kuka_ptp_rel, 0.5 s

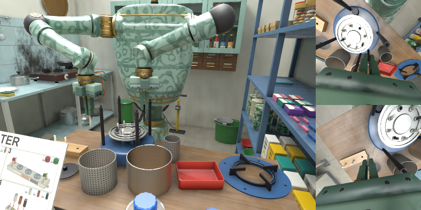R joints 93 47 -118 120 -127 78 -109, 360 -207 187, 0 0 -100, 30 95 0, 7. L joints 96 10 -114 114 101 -82 146, 326 11 214, 9 1 -100, -27 96 -1, 6. Torso joints 453. Base. Camera 1066 169 463, -94 -13 -30, -14 99 2

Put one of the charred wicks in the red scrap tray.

R: PTP_REL {A1 -1.81, A2 -15.47, A3 5.79, A4 5.20, A5 -3.15, A6 7.92, A7 21.76}
R: GRIP(0.3)
L: PTP_REL {A1 -1.97, A2 15.26, A3 -5.21, A4 1.59, A5 -14.87, A6 2.13, A7 -8.75}
L: GRIP(0.2)
